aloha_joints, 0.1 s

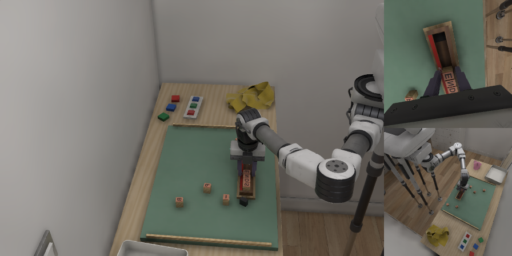R joints -70 96 94 130 88 83 31, 605 33 909, -1 -1 -100, -100 1 1, 35. Torso joints 661. Base. Camera 633 1140 1980, 11 -77 -62, -99 -11 -4
[-1.225, 1.674, 1.648, 2.268, 1.530, 1.441, 0.546, 0.32, 0.661, 0.000, 0.000, 0.000]

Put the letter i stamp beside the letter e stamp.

[-1.234, 1.694, 1.605, 2.263, 1.485, 1.462, 0.595, 0.32, 0.661, 0.000, 0.000, 0.000]
